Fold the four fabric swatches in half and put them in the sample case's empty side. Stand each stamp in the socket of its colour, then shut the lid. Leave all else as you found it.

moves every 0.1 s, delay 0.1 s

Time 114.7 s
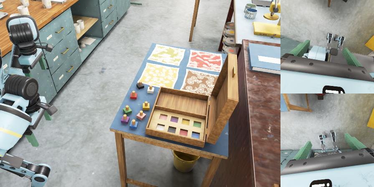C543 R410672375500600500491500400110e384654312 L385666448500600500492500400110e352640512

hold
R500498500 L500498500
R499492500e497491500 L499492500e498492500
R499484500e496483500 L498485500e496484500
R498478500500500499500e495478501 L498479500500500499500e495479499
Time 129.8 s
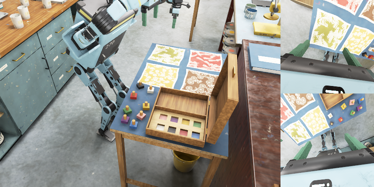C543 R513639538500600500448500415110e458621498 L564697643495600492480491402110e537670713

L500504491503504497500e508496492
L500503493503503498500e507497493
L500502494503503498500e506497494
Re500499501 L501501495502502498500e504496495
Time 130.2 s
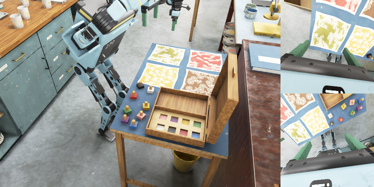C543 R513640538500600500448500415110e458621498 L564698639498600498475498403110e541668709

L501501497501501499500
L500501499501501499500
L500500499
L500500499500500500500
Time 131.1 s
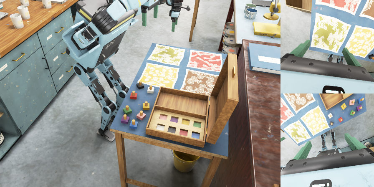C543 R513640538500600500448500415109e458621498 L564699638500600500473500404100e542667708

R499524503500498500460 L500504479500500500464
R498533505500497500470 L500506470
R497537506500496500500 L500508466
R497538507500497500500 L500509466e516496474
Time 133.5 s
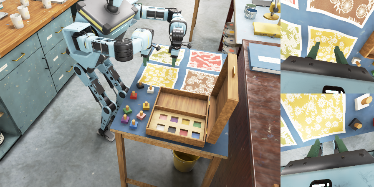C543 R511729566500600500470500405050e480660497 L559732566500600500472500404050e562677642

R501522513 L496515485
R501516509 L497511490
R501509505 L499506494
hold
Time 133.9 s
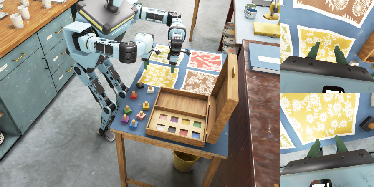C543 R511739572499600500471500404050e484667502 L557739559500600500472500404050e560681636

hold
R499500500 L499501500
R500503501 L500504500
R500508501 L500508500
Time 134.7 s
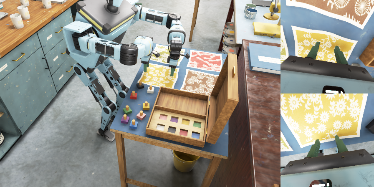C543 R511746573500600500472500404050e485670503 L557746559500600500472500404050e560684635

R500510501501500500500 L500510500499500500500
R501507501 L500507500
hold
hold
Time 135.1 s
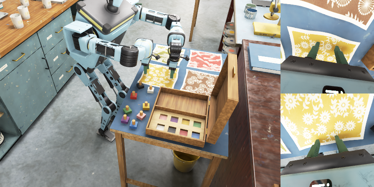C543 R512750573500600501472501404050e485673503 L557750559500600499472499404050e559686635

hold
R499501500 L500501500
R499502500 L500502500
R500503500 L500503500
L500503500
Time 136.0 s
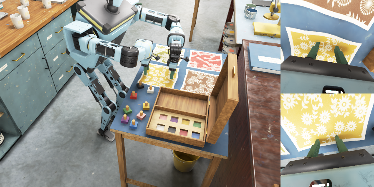C543 R512751573500600501472501404050e485674504 L557751559500600499472499404050e559687635

R500500500 L500501500
R500501500 L500502500
R500503500 L500503500
R500503500 L500503500
R500503500 L500503500
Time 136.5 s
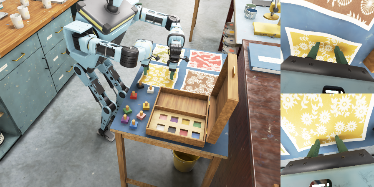C543 R512752573500600501472501404050e485675504 L557752559500600499472499404050e559687635

R500503500 L500503500
R500503500 L500504500
R500503500 L500504500
R500503500 L500503500
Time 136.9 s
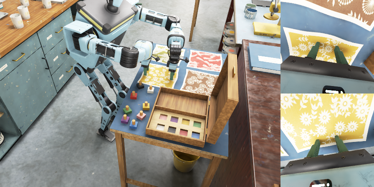C543 R512753573500600501472501404050e485675504 L557754559500600499472499404050e559688635

L500503500
R500503500 L500504500
L500504500
L500504500
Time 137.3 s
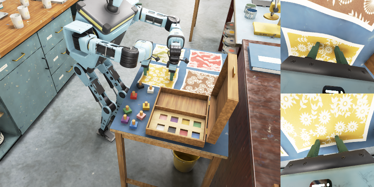C543 R512753573500600500472500404050e485675504 L557755559500600499471499404050e559689635

hold
hold
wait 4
R500503500500500500500 L501503500501500500500
hold
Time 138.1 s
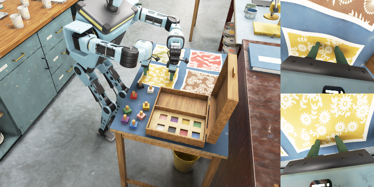C543 R512753573500600500472500404050e486675504 L557755559501600501471501404050e559689634

hold
hold
L500504501
hold
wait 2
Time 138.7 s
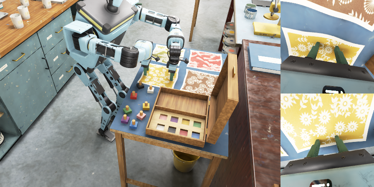C543 R512753573500600500472500404050e486675504 L557755559501600501471501404050e559689634

hold
R500502500500500500495 L501503500500500501495
hold
R500503500500500500495 L500504501500500500495
hold
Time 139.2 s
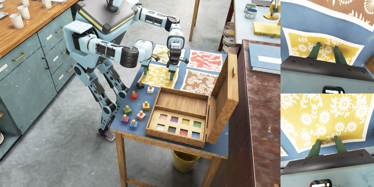C543 R512753573500600500472500404041e486675504 L557755559500600501471501404041e559689634

R500503499500500500495 L500503500500500500495
hold
R500503500500500500495 L500504500500500501495
hold
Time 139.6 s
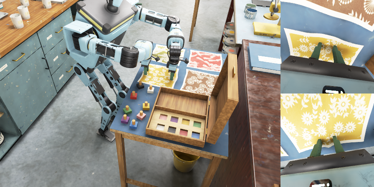C543 R512753573500600500472500404033e486675504 L557755559501600501471501404032e559689634

R500503500500500500495 L500504501500500500495
hold
R500503499500500500495 L500504500500500500495
hold
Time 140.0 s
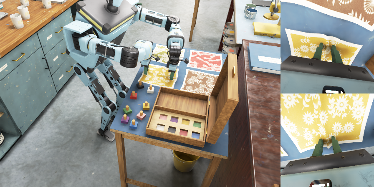C543 R512753573501600500472500404024e486675504 L557755559501600500471501404024e559689635

R500503500500500500495 L500503501501500501495
hold
R500503500500500500495 L501504500500500500495
hold
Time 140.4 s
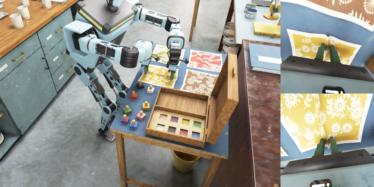C543 R512753573501600500472500404015e486675504 L557755559500600501471501404015e559689634

R500503500500500500495 L501504501500500500495
hold
R500503499500500500497 L500504501500499501497
hold
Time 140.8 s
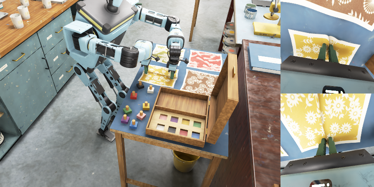C543 R512753573501600500472500404006e486675504 L557755559501600501471501404006e559689634

R501503499500500500497 L500504501501500500497
hold
L500503500
hold
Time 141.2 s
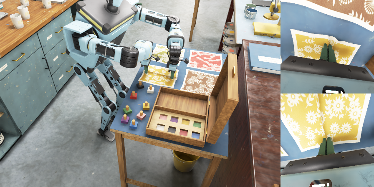C543 R512753573501600500472500404003e486676504 L557755559501600501471501404002e559689634

L500504500
L500504500500500501505
hold
hold
L500503500
hold
L500504500
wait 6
L500503500
hold
hold
R500500499 L500500500
R500496499 L500496500
R501489500 L500489500
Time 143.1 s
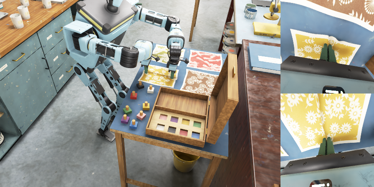C543 R511753573501600500472500404003e485675504 L557755559500600501471501404002e559689634

R500484500 L500484500
R500483500 L500483500
R500484500 L500484500
R500484500 L500484501
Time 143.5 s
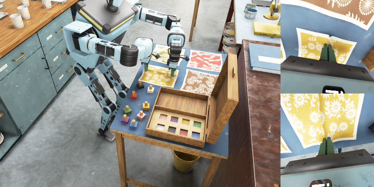C543 R512747573501600500472500404003e485672503 L557749559500600501471501404002e559686635

R500484500 L500483501
R500484500 L500483500
R500484500 L500484500
R500484500 L500484500
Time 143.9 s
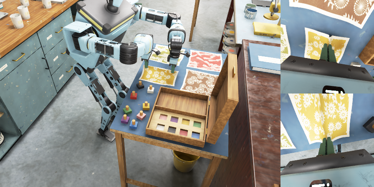C543 R512740573501600500472500404003e485668503 L557742559500600501471501404002e560682635

R500483500 L500484500
R500483500 L500484500
R500484500 L500483500
R500484500 L499483500
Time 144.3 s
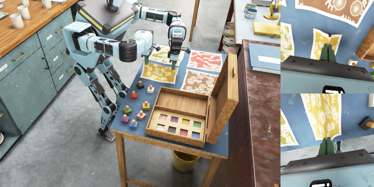C543 R512732573501600500472500404003e484664502 L557735559500600501472501404002e560679635

R500483500 L499484501
R500484500 L500484500
R500484500e498489500 L501484500
R501484500e498489500 L500484500
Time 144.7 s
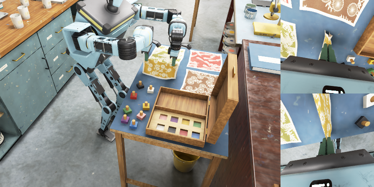C543 R512725573501600500472500404003e483660502 L557727559500600501472501404002e560675635

R501484500e499489500 L500484500
R500485500 L500485500
R500487500 L500487500
R500491500 L499491500
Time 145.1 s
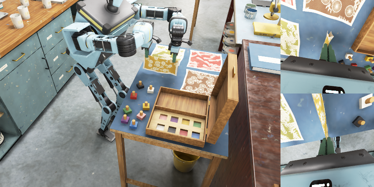C543 R512718573501600500472500404003e482656502 L557720559500600501472501404002e560672635

R500494500 L500493500
R500497500
hold
hold
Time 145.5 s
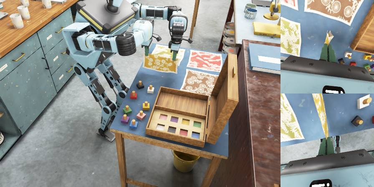C543 R512715573501600500472500404003e482654502 L557717559500600501472501404002e560670635

hold
hold
R500500500
hold
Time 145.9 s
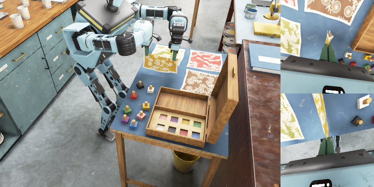C543 R512715573501600500472500404003e482654502 L557717559500600501472501404002e560670635

hold
hold
hold
hold
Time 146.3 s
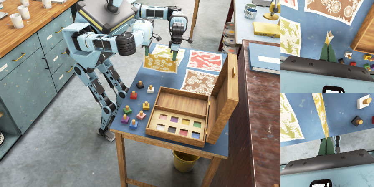C543 R512715573501600500472500404003e482654502 L557717559500600501472501404002e560670635

hold
hold
hold
hold
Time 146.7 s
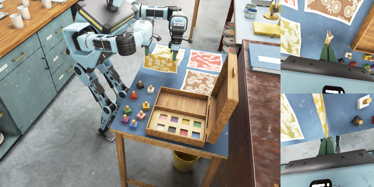C543 R512715573501600500472500404003e482654502 L557717559500600501472501404002e560670635

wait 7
R502497499 L502498500
R504495499 L504495499
R506492498 L506491498
R507490498 L507490498
R507490498 L507490498
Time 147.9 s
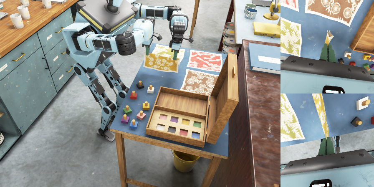C543 R513713572501600500472500404003e482654502 L559715559500600501472501404002e560669634

R507492498 L506492498
R506494498 L505494498
R504496499 L504496499
hold
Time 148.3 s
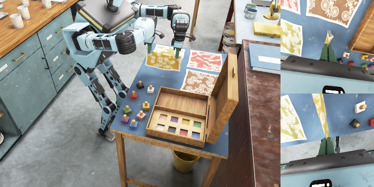C543 R516710571501600500472500404003e482652503 L561711558500600501472501404002e560667633

R500499500 L500499500
hold
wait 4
B503498500
B510493500
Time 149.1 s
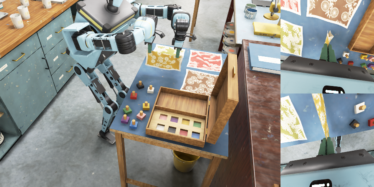C543 R517709571501600500472500404003e482652503 L562711558500600501472501404002e560667633

B518486501
B527480501
B534474501
B539470502
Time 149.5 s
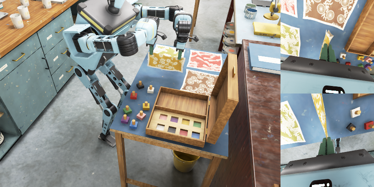C543 R520709564501600500472500404003e485652495 L565711550500600501472501404002e563667625

B543468502
B545466502
B546466502
B544467502
